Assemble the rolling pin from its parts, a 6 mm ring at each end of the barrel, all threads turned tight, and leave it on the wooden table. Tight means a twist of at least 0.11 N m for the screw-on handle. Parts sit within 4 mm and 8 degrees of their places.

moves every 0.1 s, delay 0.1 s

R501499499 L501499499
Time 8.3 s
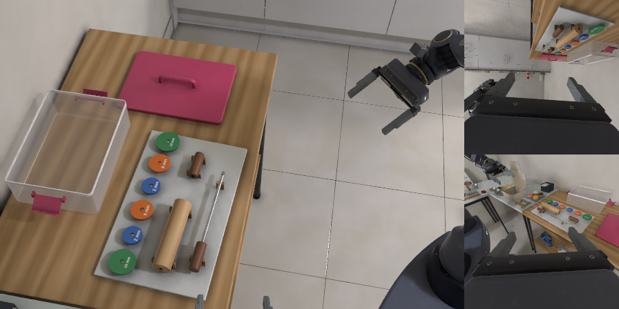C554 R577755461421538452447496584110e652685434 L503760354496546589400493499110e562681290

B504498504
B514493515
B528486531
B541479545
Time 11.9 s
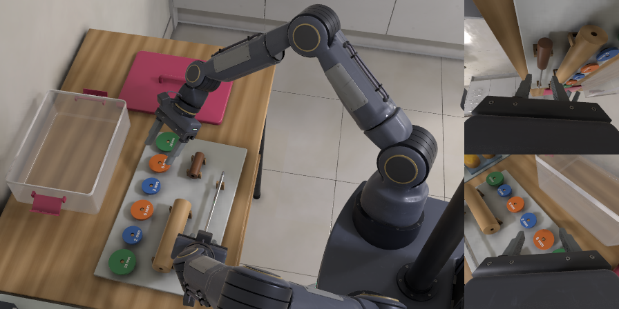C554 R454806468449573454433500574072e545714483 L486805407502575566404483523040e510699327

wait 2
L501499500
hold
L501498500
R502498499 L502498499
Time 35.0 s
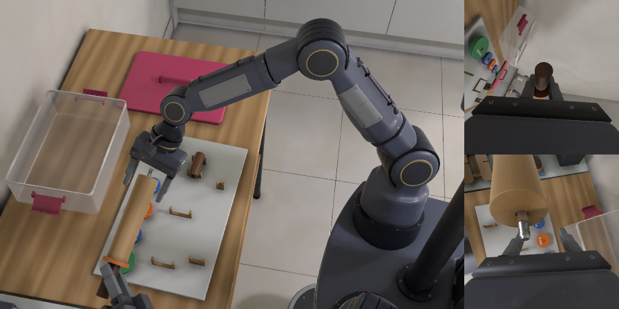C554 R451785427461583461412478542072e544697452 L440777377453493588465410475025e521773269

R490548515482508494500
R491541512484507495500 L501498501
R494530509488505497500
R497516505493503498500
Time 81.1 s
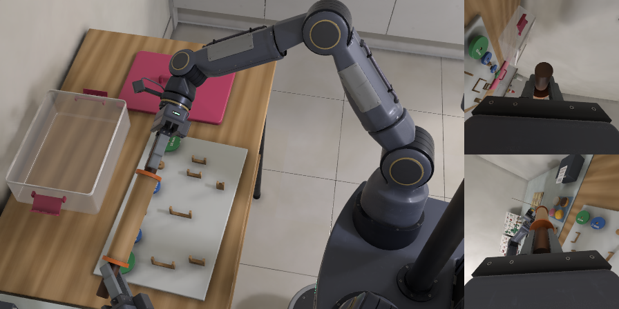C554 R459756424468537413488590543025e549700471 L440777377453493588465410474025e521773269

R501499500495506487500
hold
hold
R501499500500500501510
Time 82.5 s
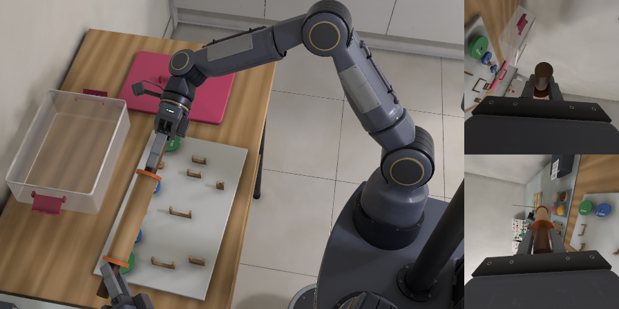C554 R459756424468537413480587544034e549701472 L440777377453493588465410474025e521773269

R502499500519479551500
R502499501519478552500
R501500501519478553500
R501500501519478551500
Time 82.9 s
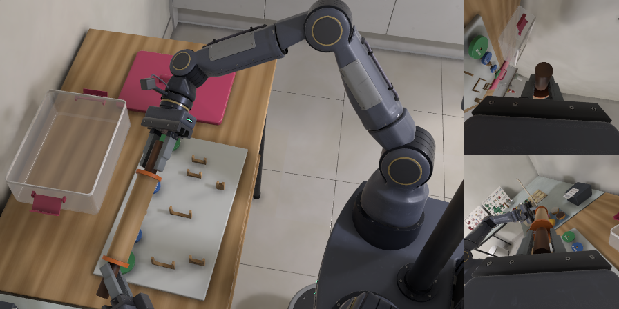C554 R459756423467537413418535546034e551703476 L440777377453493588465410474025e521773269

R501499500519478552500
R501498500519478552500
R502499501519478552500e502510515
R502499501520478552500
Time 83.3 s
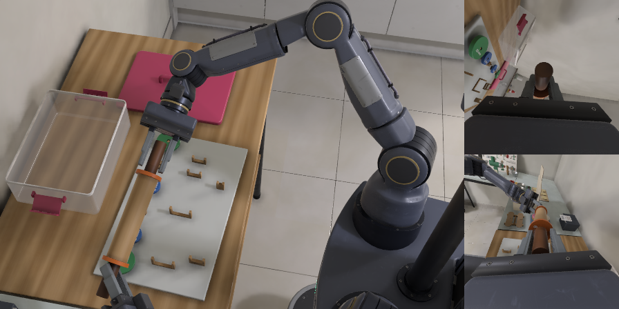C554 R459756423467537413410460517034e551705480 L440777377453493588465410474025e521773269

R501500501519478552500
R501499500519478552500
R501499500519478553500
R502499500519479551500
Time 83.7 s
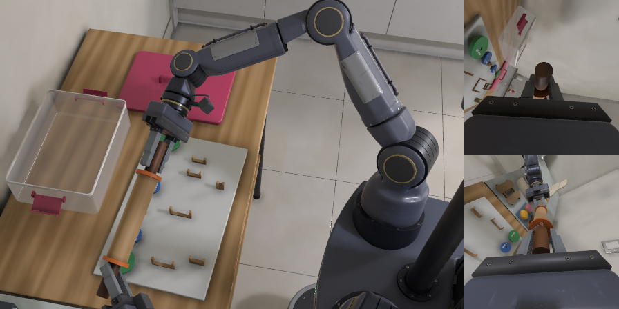C554 R459756424467537413470409472034e553710487 L440777377453493588465410474025e521773269

R502500500519478552500
R502499500519478551500
R501499501519478551500
R501499501520478553500
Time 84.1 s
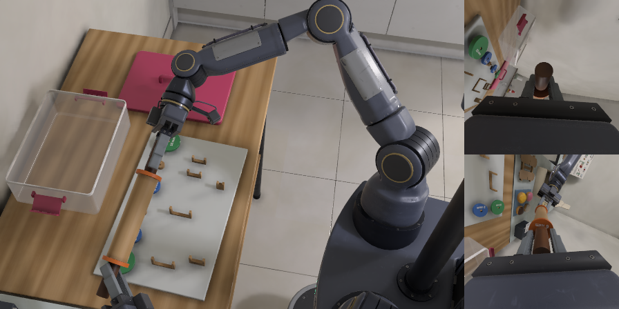C554 R459756423467537413537420452034e553714491 L440777377453493588465410474025e521773269

R501499500519479552500
R502499500519478552500
R501499500519478552500
R501499501519478551500
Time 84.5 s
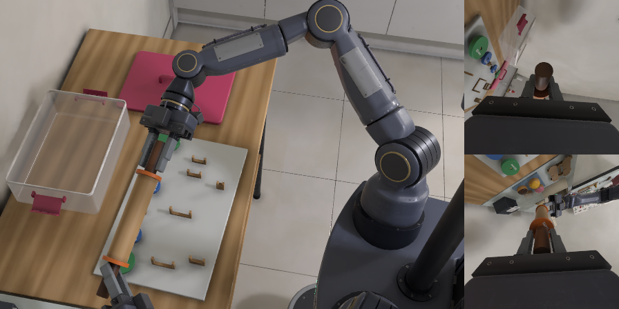C554 R459756423467537413590484459034e553721495 L440777377453493588465410474025e521773269

R501499500519478551500
R502499500519478552500
R502499500519479551500
R502500500519479552500
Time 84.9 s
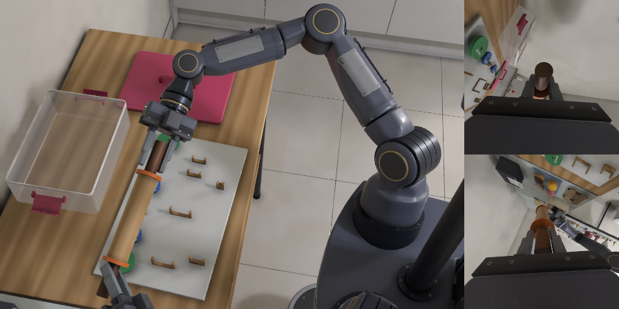C554 R459756423468537413577564499034e553731500 L440777377453493588465410474025e521773269

R501499500519478552500
R501499501517480548500
R501499501511487532500
hold
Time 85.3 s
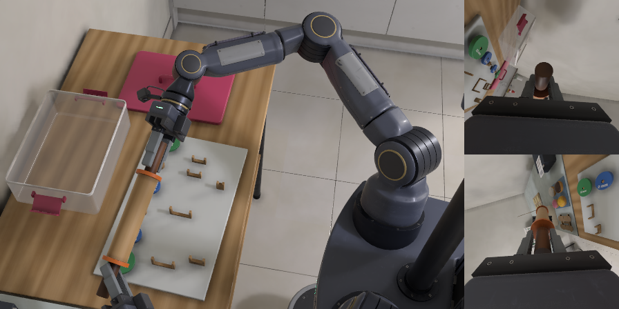C554 R459756424468537413521593531034e552738502 L440777377453493588465410474025e521773269

R502499499501499502500
R501499499500500500486
R501499500
hold
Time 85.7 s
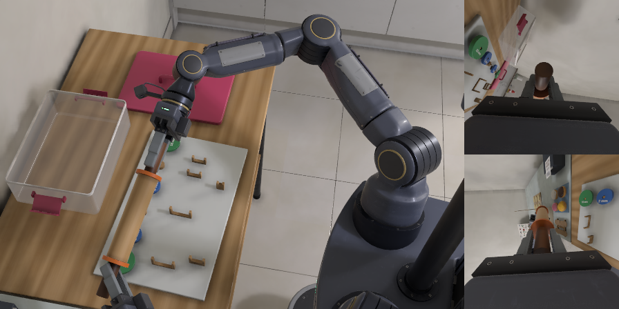C554 R459756423467537413509593536034e552739503 L440777377453493588465410474025e521773269

hold
hold
hold
R502499500499501496500
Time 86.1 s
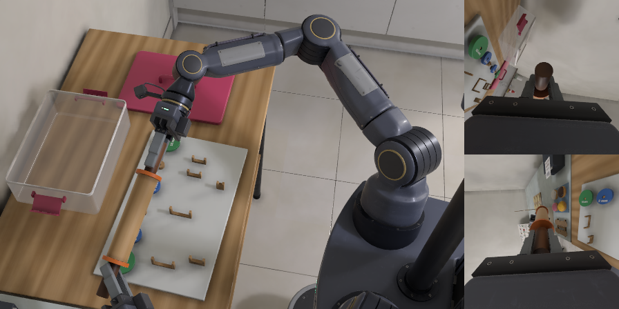C554 R459756424467537413509593536025e552739503 L440777377453493588465410474025e521773269

R502499500493508480493
R501499500485516461504
R501499499481521450500
R501499499481522448500
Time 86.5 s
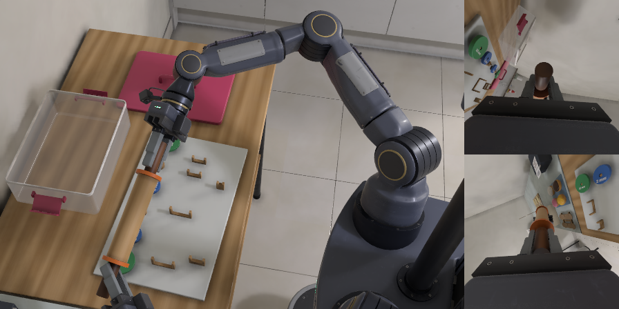C554 R459757424467537413547586519025e552736502 L440777377453493588465410474025e521773269

R502498499481521449500
R502499500480522448500
R501499500480522449500
R501499500480522449500
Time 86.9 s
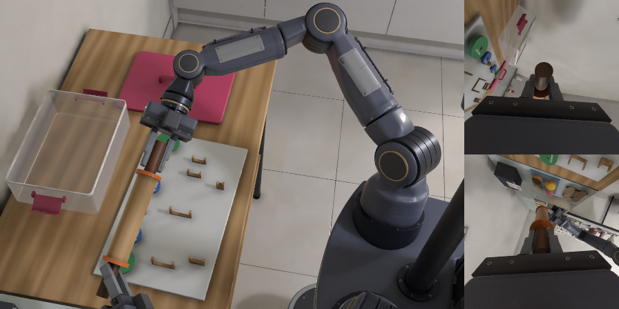C554 R459757424467537413592533480025e553727499 L440777377453493588465410474025e521773269

R501498500480522448500
R501498500481522449500
R501498500481522450500
R501499500480522449500
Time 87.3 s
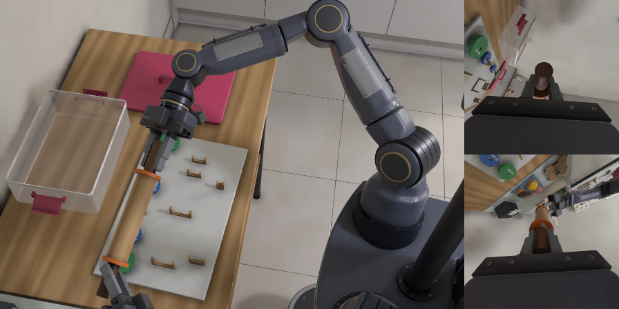C554 R459756423468537413571449452025e553717493 L440777377453493588465410474025e521773269

R500499500480522449500
R500499500480523448500
R501499500481522449500
R501499500480523449500
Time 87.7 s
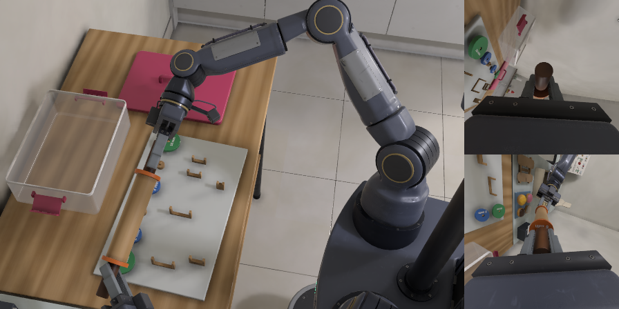C554 R459756423468537413511410458025e553713489 L440777377453493588465410474025e521773269

R501499500481522450500
R501499500481523449500
R501499500480523448500
R501499500481522449500
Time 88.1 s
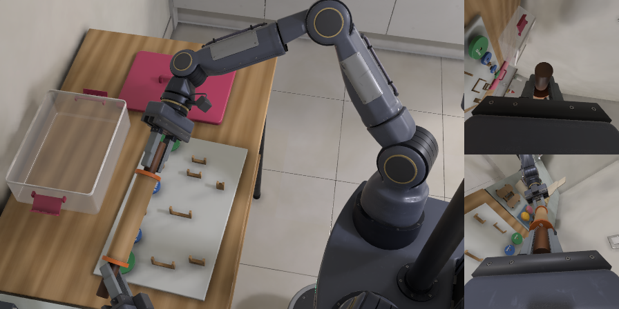C554 R459756423468537413437423490025e552708484 L440777377453493588465410474025e521773269

R500499501481522449500
R501499500481523448500
R501500500481523449500
R501500500481522449500
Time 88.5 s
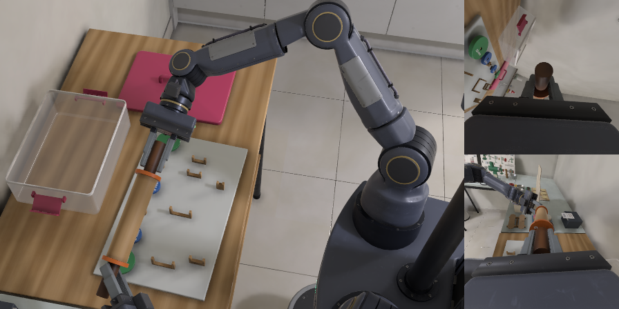C554 R459756423468537413406496533025e551704477 L440777377453493588465410474025e521773269

R501499500481522449500
R501499500481522449500
R501499500481522449500
R501500500480523447500
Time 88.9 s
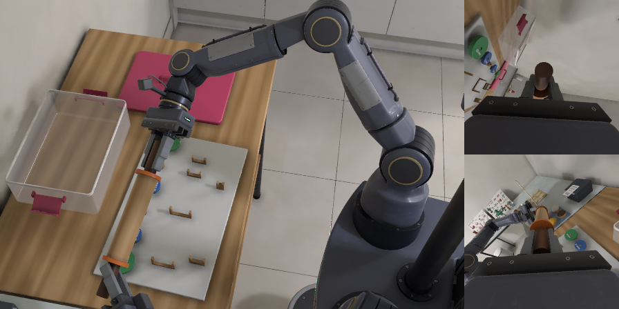C554 R459756423468537413435558549025e550702474 L440777377453493588465410474025e521773269

R501499500480523448500
R501499500482521452500
R502499500488514468500
R502500500494506485500
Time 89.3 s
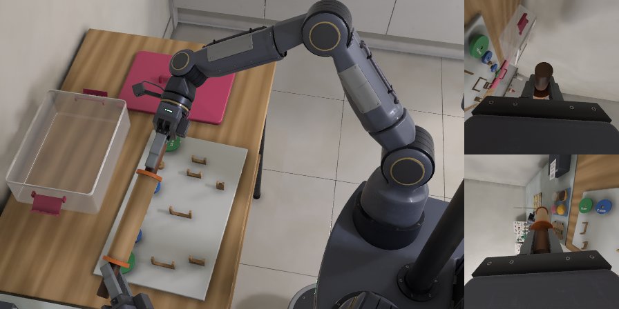C554 R459756423467537413506592538026e549700470 L440777377454493588464410475025e521772269

hold
R501499500
L501498500500499501515
hold
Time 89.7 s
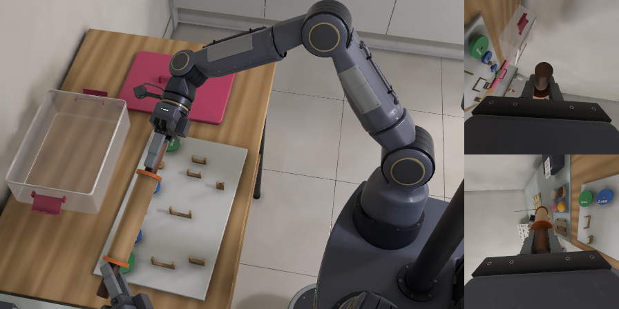C554 R459756423467537413509593536025e549700470 L440777377454493588464410474025e521772269

hold
hold
hold
hold
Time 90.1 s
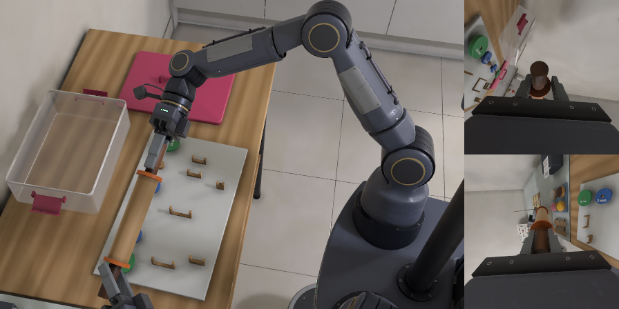C554 R459757423468538413510592537025e549700470 L440777377453493588465410474040e521772269

L501500500500500500526
L503499499
L507498498499500499500
L511496496499501498500
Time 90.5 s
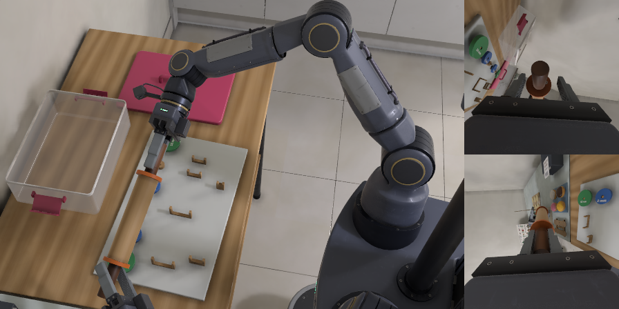C554 R459757423468538413510592537025e549700469 L440777377453493588465410474066e521773269

L515494496498502496500
L517490501497502493500
L520485510495502490500
L520481526495503488500
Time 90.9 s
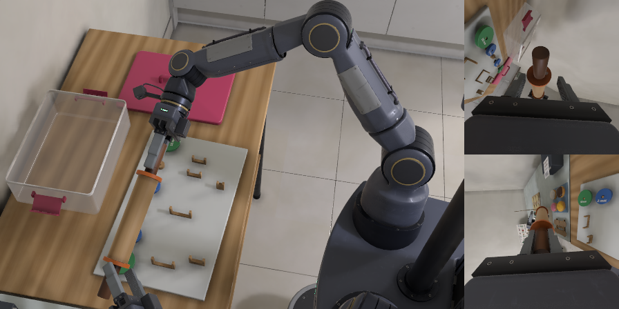C554 R459757423468538413510592537025e549700469 L446774376455500589458412478066e524765266

L518480539495504487500
L514480548495505487500
L510482547495504489500
L502490540497503492500
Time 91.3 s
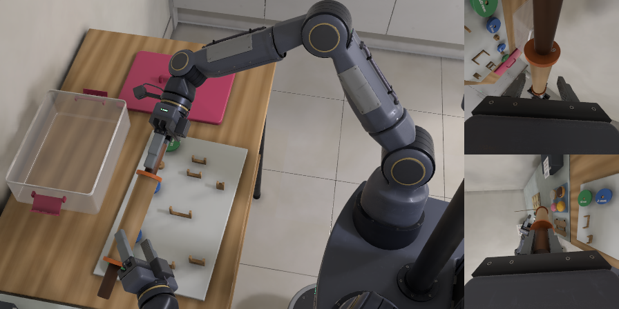C554 R459757423468538413510592537025e549700469 L452766395462515591440421488066e515739276

L495500528498502495500
L492504516
L494504509
hold
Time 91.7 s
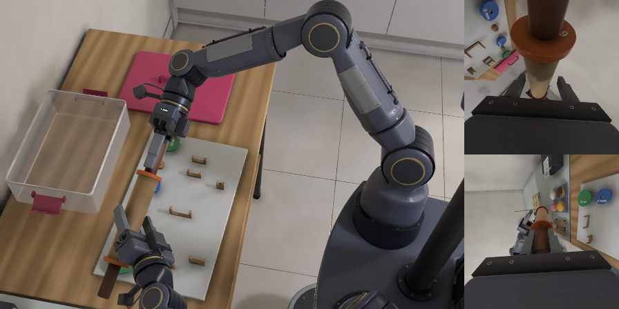C554 R459757423468538413510592537025e549700469 L450766403465519592436424491066e508736283

L500500501
L501499500
L501499500500500500460
L501500500500500500460
L501499500500500500460
hold
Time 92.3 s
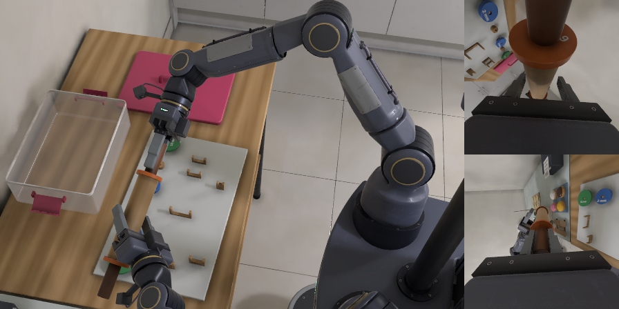C554 R459757423468538413510592537025e549700469 L449767403465519592436424491065e508737283

L502499500500500500460
L501499500500500500460
L501499500500500500490
L501498500500500500490
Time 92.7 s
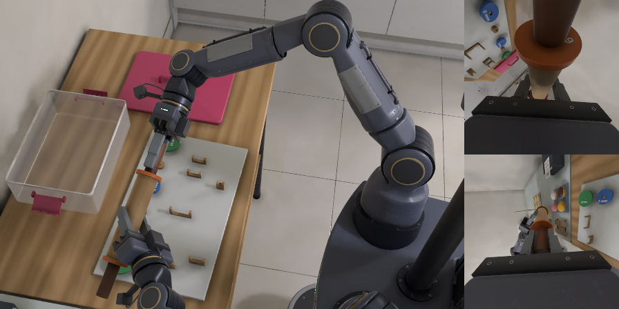C554 R459756423467537413510593536025e549700470 L450767403465519592436424491043e508736283

L501498500500500501490
hold
hold
hold
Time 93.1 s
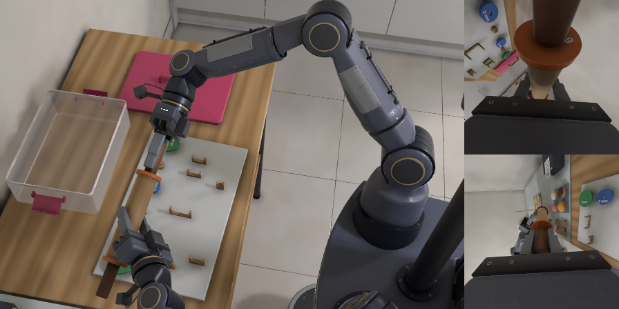C554 R459756423467537413510593536025e549700470 L449767403465519592437423491043e508736283

hold
R502499500500499500519
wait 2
L501499501500500500500
hold
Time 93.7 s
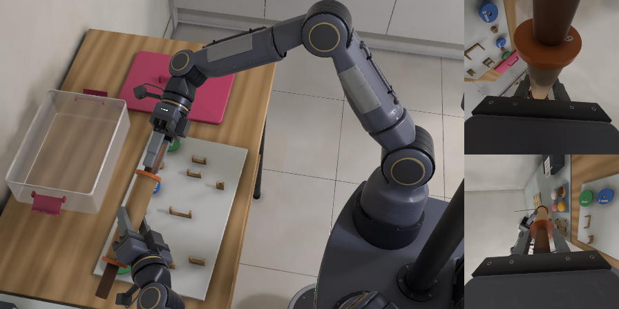C554 R459756423468537413509593536044e549700470 L449767403465519592436423491043e508737283

hold
R502498503 L501499498
R504496508 L500500495
R507492517 L498503490
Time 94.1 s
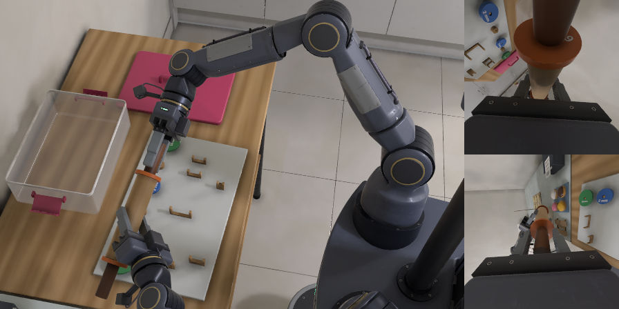C554 R459756424468537413509593536044e549700470 L449767402465519592436423491043e508737283

R510489525 L495505487500499499500
R514485527 L489507487500496497500
R517482521 L483508491500492494500
R518482513 L478510495500488491500
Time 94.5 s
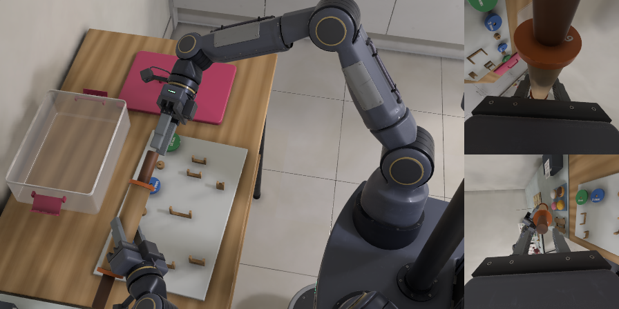C554 R464750434468537413509593536044e555697473 L444770397461520590434426487043e509737282

R516484504 L476512498500486489500
R511489500 L474512499500484488500
R506494498 L473511499500484487500
L474511499499484487500
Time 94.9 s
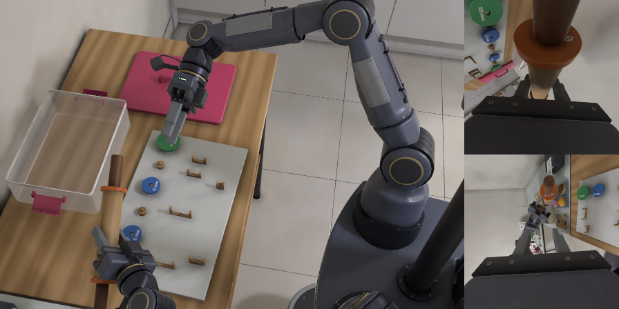C554 R469746435468537413509593536044e559695472 L435775397448527581427437474043e506739284

L474511499499484488500
L475512499500484488500
L475512499500484487500e487491523
L475512499499484487500e487487527
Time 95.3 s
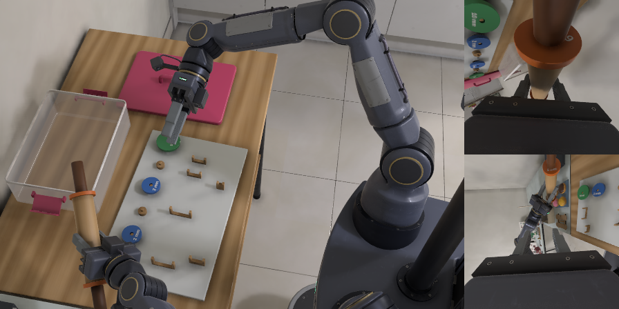C554 R469746435468537413509593536044e559694472 L424781397437538568424451457043e501738291

L475510499499484488500e488486528
L476512499500485488500e488490528
L477512498500484488500
L479515498500484488500
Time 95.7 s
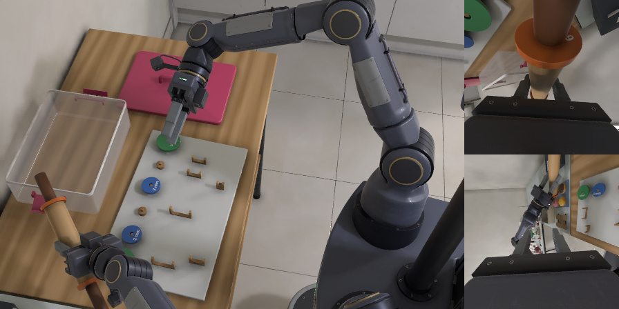C554 R469746435468537413509593536044e559694472 L413787396432551553428464441043e496733302

L481517498499484487500
L483520498499484487500
L485521498500484488500
L486523498500484488500
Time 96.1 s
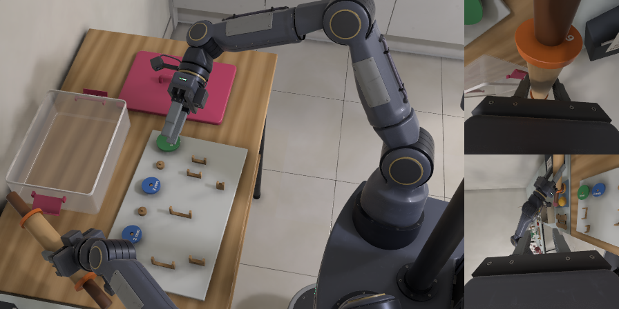C554 R469746435468537413509593536044e560694472 L405795396432564536438476425043e491734313

L486523498500484488500
L488523498500485488500
L489524498500486489500
L492525499499490492500
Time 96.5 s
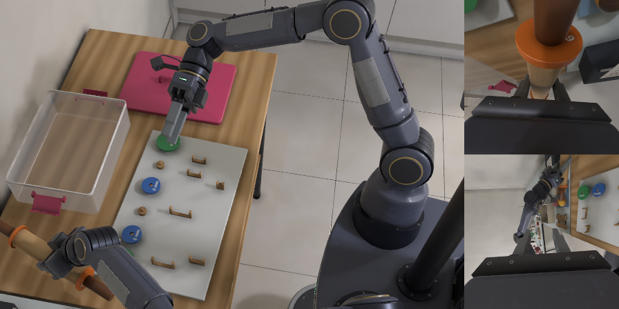C554 R469746435468537413509593536044e560694472 L398806395439576520454487412043e485742326

L496527499499494495500
L499526499
L500519499500499500500
L501512499
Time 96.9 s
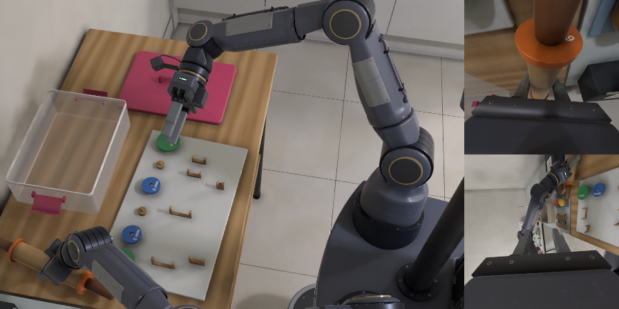C554 R469746435468537413509593536044e560694472 L396816395441579517459488410043e484747331

L502506500
L502503500
hold
R501499500 L501499499
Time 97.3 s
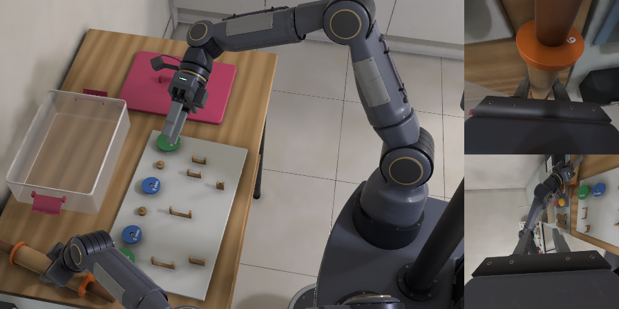C554 R469746435468537413509593536044e560694472 L397819395441579516459488410043e484749331

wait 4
R501499499
hold
hold
hold
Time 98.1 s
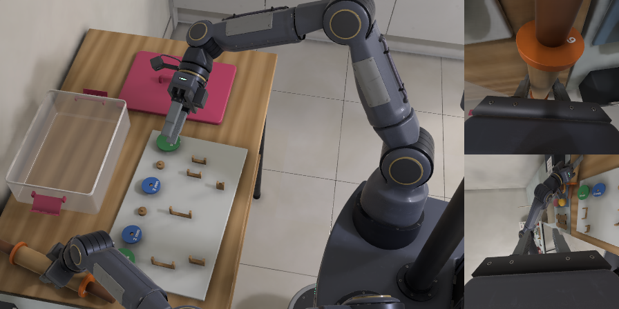C554 R469746435468537413509593536044e560694472 L396819395441579516459488410043e484750331

L502498499500500500517
hold
L501498500
hold
L501499500
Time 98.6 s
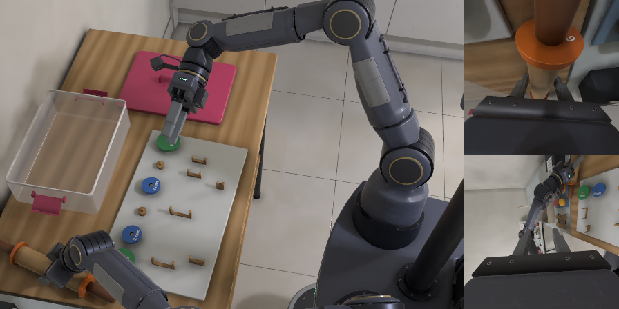C554 R469746435468537413509593536044e560694472 L397819395441579516459488410060e484749331

hold
L501496499
L501490500
L502481500
L504472500
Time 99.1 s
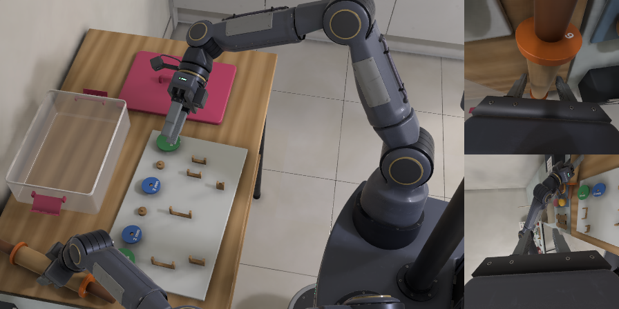C554 R469746435468537413509593536044e559694472 L396818394441579516459488410060e484748331

L507462498
L511455497
L515453496
L517452495
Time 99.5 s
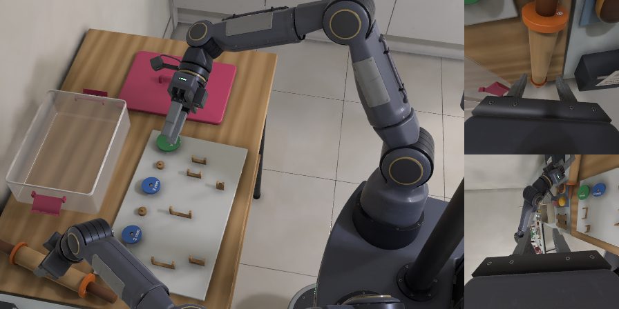C554 R469746435468537413509593536044e559694472 L399803394441579516459488410060e486740328

L516457495
L512467496
L508480499
R501499500
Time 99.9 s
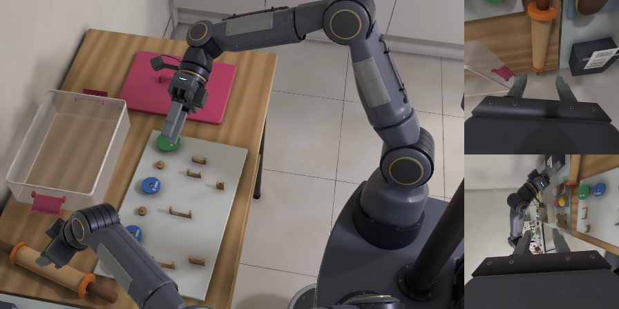C554 R469746435468537413509593536044e559694472 L405787392441579516459488410060e490729323

L502497500
hold
hold
hold
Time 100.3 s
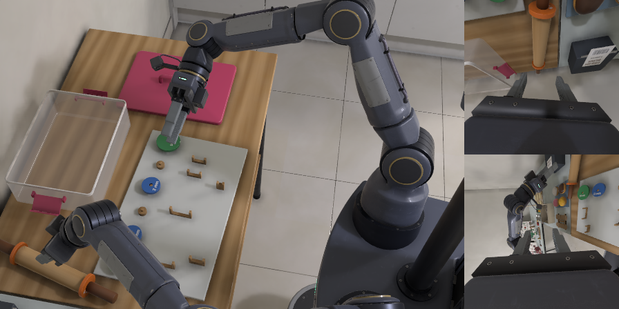C554 R469746435468537413509593536044e560694472 L405784392441579516459488410060e491728323

hold
hold
hold
hold
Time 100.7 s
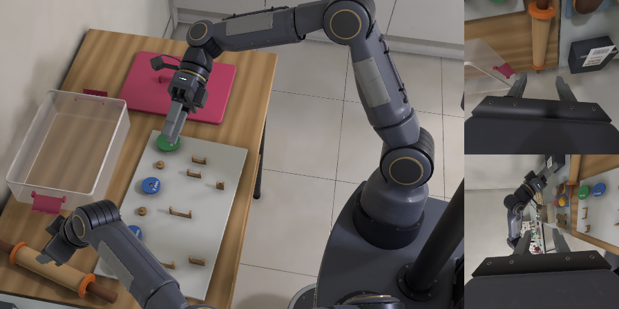C554 R469746435468537413509593536044e560694472 L405785392441579516459488410060e491728323

hold
hold
hold
hold
